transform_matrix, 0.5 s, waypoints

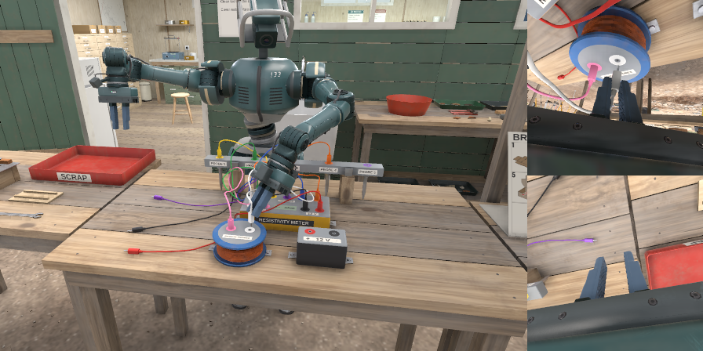R 471 -401 255, 17 0 -99, 0 -100 -1, 26. L 712 77 114, 44 -43 -79, 70 71 0, 12. Base. Camera 1453 212 539, -91 -14 -40, -15 99 0
right matrix: 0.985 -0.004 0.171 0.471 -0.005 -1.000 0.005 -0.401 0.171 -0.006 -0.985 0.255; gripper: 0.026
left matrix: -0.564 0.699 0.439 0.712 0.549 0.715 -0.433 0.077 -0.616 -0.004 -0.787 0.114; gripper: 0.012
base: 0.000 0.000 0.000

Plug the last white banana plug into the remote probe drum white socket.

left matrix: -0.564 0.699 0.438 0.712 0.549 0.715 -0.433 0.074 -0.616 -0.004 -0.787 0.103; gripper: 0.000
